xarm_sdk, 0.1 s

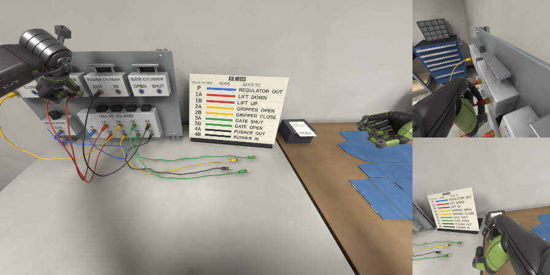R 412 -437 1087, 15 77 -62, 98 -18 1, 15, tips 17 25 106, 17 68 107, 6 43 74, -10 40 66, -21 39 59. L 603 456 1119, 51 0 -86, 1 -100 1, 0, tips 17 -36 105, 18 -57 109, 7 -45 63, -11 -43 56, -22 -42 51. Base. Camera 106 -2 1345, 76 -1 -65, -2 -100 0
right.set_servo_cartesian([412.1, -437.3, 1086.7, 179.0, -51.4, 80.2])
right.set_gripper_position(134)
right.move_thumb(16.6, 25.5, 105.9)
right.move_index(17.2, 67.8, 107.2)
right.move_middle(6.0, 43.3, 74.1)
right.move_ring(-10.2, 40.2, 66.1)
right.move_little(-21.4, 38.7, 59.3)
left.set_servo_cartesian([603.2, 456.1, 1119.3, 179.4, -30.4, 1.2])
left.set_gripper_position(0)
left.move_thumb(16.8, -36.4, 105.5)
left.move_index(18.3, -56.8, 108.8)
left.move_middle(6.6, -44.7, 62.7)
left.move_ring(-10.5, -42.8, 55.7)
left.move_little(-21.9, -41.6, 51.2)
base.move(0.0, 0.0, 0.0)

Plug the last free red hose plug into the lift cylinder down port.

right.set_servo_cartesian([412.0, -437.4, 1086.8, 178.8, -51.5, 80.4])
right.set_gripper_position(136)
right.move_thumb(16.6, 26.0, 105.5)
right.move_index(17.1, 67.6, 107.2)
right.move_middle(6.5, 43.2, 74.6)
right.move_ring(-10.3, 40.1, 66.1)
right.move_little(-21.0, 38.8, 59.3)
left.set_servo_cartesian([603.3, 455.8, 1119.0, 179.4, -30.5, 1.1])
left.move_thumb(16.8, -34.4, 105.5)
left.move_index(18.3, -58.9, 108.9)
left.move_ring(-10.8, -43.2, 55.2)
left.move_little(-21.4, -41.6, 51.3)
